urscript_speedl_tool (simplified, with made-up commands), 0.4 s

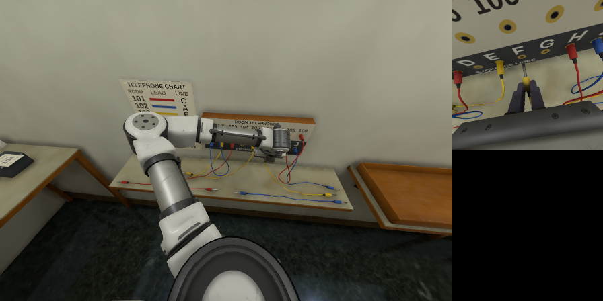R 173 501 460, 5 85 52, 100 -1 -9, 12. Base. Camera 683, 0 71 70, 100 0 0

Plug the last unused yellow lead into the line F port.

speedl(in_tool([0.023, -0.002, 0.015, -0.01, -0.02, 0.02]), a=5)
rq_move(254)
set_base([0.000, 0.000, 0.000])
